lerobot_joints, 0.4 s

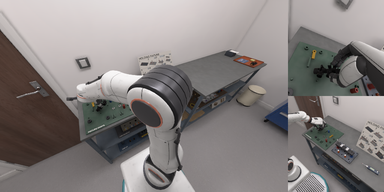R joints -27 4 118 -63 43 74, 602 171 98, 10 0 -100, 93 -35 9, 31, tips 22 41 176, 33 91 177, 9 96 178, -14 59 82, -31 59 74. Torso joints 438. Base. Head -28 45. Camera 13 118 657, 63 -34 -70, -47 -88 0
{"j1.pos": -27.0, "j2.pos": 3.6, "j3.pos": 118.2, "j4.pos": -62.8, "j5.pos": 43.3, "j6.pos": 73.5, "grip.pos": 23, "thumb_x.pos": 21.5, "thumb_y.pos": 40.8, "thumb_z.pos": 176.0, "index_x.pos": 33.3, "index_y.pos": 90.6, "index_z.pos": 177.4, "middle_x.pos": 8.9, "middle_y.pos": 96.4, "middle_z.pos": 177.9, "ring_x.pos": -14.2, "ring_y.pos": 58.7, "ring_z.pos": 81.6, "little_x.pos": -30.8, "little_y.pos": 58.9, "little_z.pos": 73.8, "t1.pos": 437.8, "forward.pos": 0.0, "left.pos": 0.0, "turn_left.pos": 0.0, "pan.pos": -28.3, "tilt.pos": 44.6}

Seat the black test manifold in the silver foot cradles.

{"j1.pos": -26.1, "j2.pos": -1.5, "j3.pos": 111.4, "j4.pos": -55.0, "j5.pos": 52.5, "j6.pos": 56.3, "grip.pos": 17, "thumb_x.pos": 21.5, "thumb_y.pos": 44.8, "thumb_z.pos": 175.0, "index_x.pos": 33.4, "index_y.pos": 87.5, "index_z.pos": 177.4, "middle_x.pos": 8.9, "middle_y.pos": 90.1, "middle_z.pos": 177.6, "ring_x.pos": -14.4, "ring_y.pos": 59.0, "ring_z.pos": 87.0, "little_x.pos": -30.3, "little_y.pos": 57.1, "little_z.pos": 79.0, "t1.pos": 437.8, "forward.pos": 0.1, "left.pos": 0.2, "turn_left.pos": 0.0, "pan.pos": -28.2, "tilt.pos": 44.6}
